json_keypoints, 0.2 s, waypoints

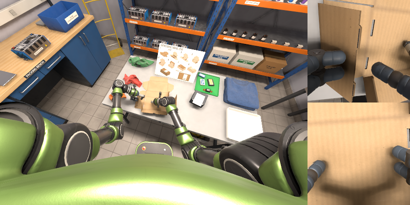R 518 -17 21, 38 -5 -92, -5 -100 3, 90, tips 0 -54 145, 12 52 147, -12 55 145. L 526 161 52, -1 -34 -94, -5 -94 34, 31, tips 0 24 129, 12 -24 131, -12 -25 132. Base. Camera 92 5 872, 45 3 -89, 6 -100 0
{"right": {"points": [472.6, -10.5, 131.5, 521.2, 38.3, 18.9, 515.6, -71.6, 22.7], "thumb": [0.0, -54.1, 145.1], "index": [11.5, 51.7, 147.1], "middle": [-11.5, 54.7, 145.1]}, "left": {"points": [527.7, 201.9, 164.5, 524.7, 136.9, 60.5, 527.2, 184.6, 43.0], "thumb": [0.0, 23.9, 129.1], "index": [11.5, -23.5, 130.8], "middle": [-11.5, -24.6, 131.8]}, "base": [0.0, 0.0, 0.000]}

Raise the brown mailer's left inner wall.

{"right": {"points": [471.3, -12.0, 119.0, 518.5, 35.0, 5.5, 513.5, -72.8, 10.2], "thumb": [0.0, -53.3, 145.7], "index": [11.5, 51.4, 147.0], "middle": [-11.5, 52.1, 146.4]}, "left": {"points": [529.1, 203.4, 165.0, 525.8, 138.3, 61.0, 528.3, 186.3, 43.5], "thumb": [0.0, 24.0, 129.2], "index": [11.5, -23.5, 130.7], "middle": [-11.5, -24.5, 132.3]}, "base": [0.0, -0.2, -0.001]}
